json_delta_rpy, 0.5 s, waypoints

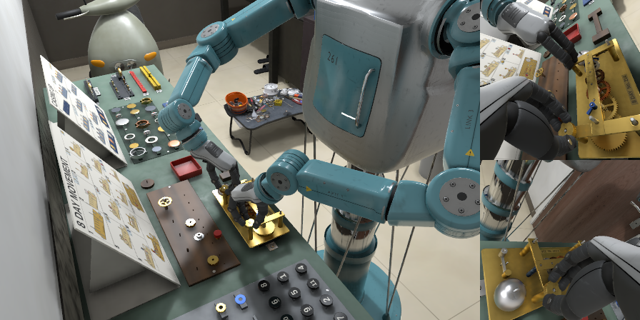R 415 -69 81, 0 0 -100, -62 78 0, 15, tips 16 32 124, 24 62 125, 6 62 125. L 413 75 81, 0 1 -100, -49 87 1, 15, tips 14 -31 124, 24 -62 125, 5 -61 125. Base. Camera 692 640 717, -34 -73 -59, -89 45 -4

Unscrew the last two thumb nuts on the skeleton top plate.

{"right": {"position": {"x": -1.0, "y": 0.2, "z": 0.1}, "rotation": {"roll": -0.2, "pitch": 0.2, "yaw": 59.9}, "grip": 0.01, "thumb": {"thumb_x": -1.0, "thumb_y": 18.0, "thumb_z": -6.0}, "index": {"index_x": -1.9, "index_y": -9.7, "index_z": -3.1}, "middle": {"middle_x": -0.2, "middle_y": -8.0, "middle_z": -3.2}}, "left": {"position": {"x": 1.3, "y": -1.3, "z": 0.2}, "rotation": {"roll": -0.6, "pitch": -0.2, "yaw": 59.9}, "grip": 0.01, "thumb": {"thumb_x": 3.6, "thumb_y": -18.9, "thumb_z": -7.0}, "index": {"index_x": -1.8, "index_y": 9.3, "index_z": -2.6}, "middle": {"middle_x": 0.8, "middle_y": 7.9, "middle_z": -4.1}}}
